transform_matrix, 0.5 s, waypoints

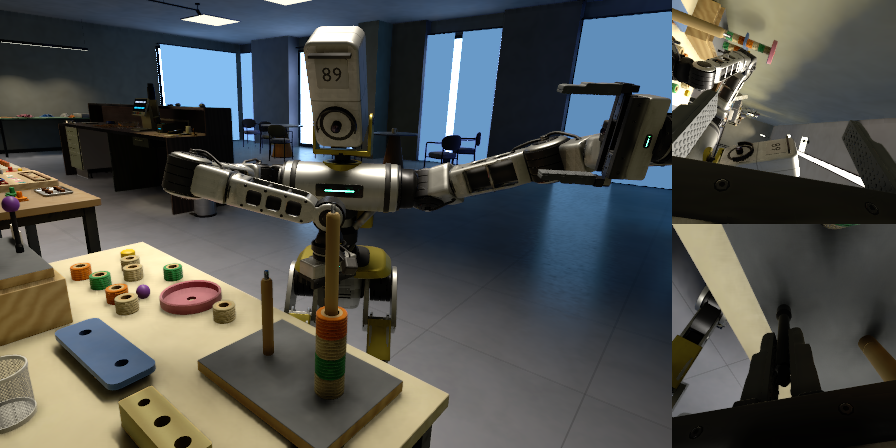R 345 3 121, 0 0 -100, 73 -69 0, 10. L 480 343 499, -1 -100 2, 14 2 99, 110. Base. Camera 1105 89 533, -96 -9 -28, -10 99 2
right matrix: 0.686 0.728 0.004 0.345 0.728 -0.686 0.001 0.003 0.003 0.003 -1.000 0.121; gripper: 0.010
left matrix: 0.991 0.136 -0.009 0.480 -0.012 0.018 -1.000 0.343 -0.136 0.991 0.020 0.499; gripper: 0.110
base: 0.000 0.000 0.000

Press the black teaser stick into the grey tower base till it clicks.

right matrix: 0.688 0.726 0.005 0.345 0.726 -0.688 0.003 0.003 0.005 0.002 -1.000 0.114; gripper: 0.000
left matrix: 0.991 0.137 -0.007 0.480 -0.009 0.015 -1.000 0.343 -0.137 0.990 0.016 0.499
